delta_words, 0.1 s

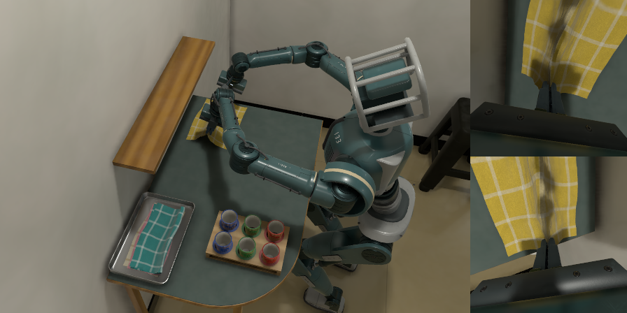R -15 1240 1310, -27 96 7, -93 -28 23, 2. L -76 1238 1117, -28 96 8, 93 29 -23, 2. Base. Camera 2064, 2 78 62, 100 -2 0

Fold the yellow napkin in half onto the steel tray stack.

R right 2 up 19 near 1 tipaway 1 tipleft 5 close 2 L right 2 up 19 near 1 tipaway 1 tipleft 5 open 4 B500500500
